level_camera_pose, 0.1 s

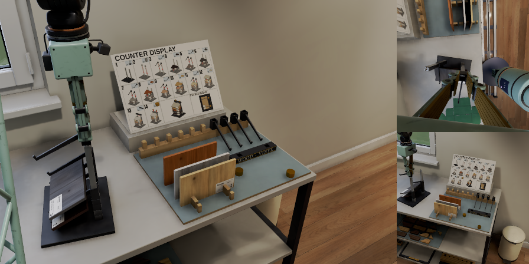R -279 489 793, 0 100 -1, 30 -1 -95, 22. Base. Camera 809, 1 53 85, 100 -2 0
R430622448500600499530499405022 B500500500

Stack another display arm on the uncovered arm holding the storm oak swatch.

R430626448500600500530500405009
